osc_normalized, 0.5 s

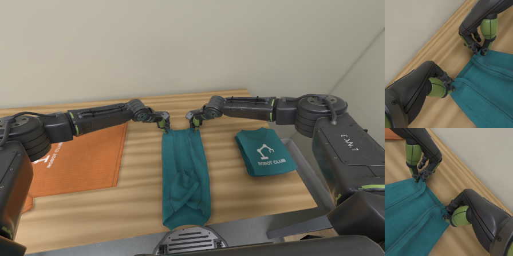R 576 -54 18, -12 10 -99, 91 41 -7, 2, tips 15 34 126, 21 51 126, 4 51 127, -12 51 122, -28 50 109. L 579 77 18, -13 -12 -98, -91 41 7, 0, tips 15 -36 126, 22 -51 126, 3 -49 127, -12 -52 122, -28 -49 109. Base. Head -5 50. Camera 101 -7 593, 64 -6 -77, -9 -100 0

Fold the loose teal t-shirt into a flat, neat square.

[-0.046, 0.002, 0.183, 0.000, 0.000, 0.000, 0.99, 0.006, 0.056, -0.014, -0.006, -0.029, -0.013, 0.002, -0.001, -0.007, 0.000, -0.008, 0.000, 0.000, 0.000, 0.000, -0.042, 0.000, 0.185, 0.000, 0.000, 0.000, 1.00, 0.014, -0.116, -0.046, -0.010, 0.062, -0.023, 0.005, 0.012, -0.017, 0.000, 0.013, 0.000, 0.000, 0.000, 0.000, 0.000, 0.000, 0.000, 0.000, 0.000]
